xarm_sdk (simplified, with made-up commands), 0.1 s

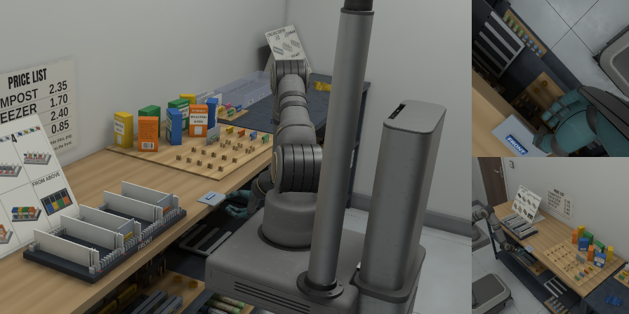R 368 -322 6, 98 -2 -21, -21 0 -98, 22, tips 13 22 104, 18 57 105, 4 57 105. Base. Camera -300 1081 757, 40 -84 -36, -89 -45 6
arm.set_servo_cartesian([367.9, -322.3, 5.6, -101.9, 0.1, -91.0])
arm.set_gripper_position(228)
arm.move_thumb(12.6, 22.4, 104.2)
arm.move_index(17.7, 56.6, 105.4)
arm.move_middle(3.5, 56.7, 105.0)
base.move(0.0, 0.0, 0.0)

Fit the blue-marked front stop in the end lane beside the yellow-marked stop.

arm.set_servo_cartesian([375.3, -322.5, 4.3, -101.9, 0.1, -91.0])
arm.set_gripper_position(227)
arm.move_thumb(12.7, 22.4, 104.2)
arm.move_index(17.7, 57.0, 104.9)
arm.move_middle(3.6, 56.9, 105.0)
base.move(0.0, 0.1, 0.0)
